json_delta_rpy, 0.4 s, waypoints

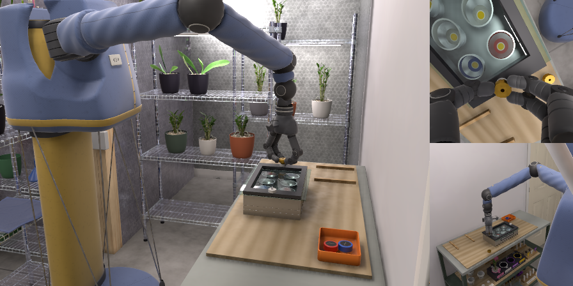R 803 -98 105, 0 0 -100, -76 65 0, 18, tips 0 -21 158, 15 18 159, -15 20 159. Base. Camera 871 -1509 551, -21 94 -26, 98 22 -1

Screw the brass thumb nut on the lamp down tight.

{"arm": {"position": {"x": -1.4, "y": 1.2, "z": 0.5}, "rotation": {"roll": 0.0, "pitch": 0.3, "yaw": -45.1}, "grip": 0.03, "thumb": {"thumb_x": 0.0, "thumb_y": 12.1, "thumb_z": -6.3}, "index": {"index_x": 0.0, "index_y": -6.8, "index_z": -2.7}, "middle": {"middle_x": 0.0, "middle_y": -8.4, "middle_z": -3.6}}, "base": {"forward": 0.2, "left": 0.5, "turn_left": 0.0}}
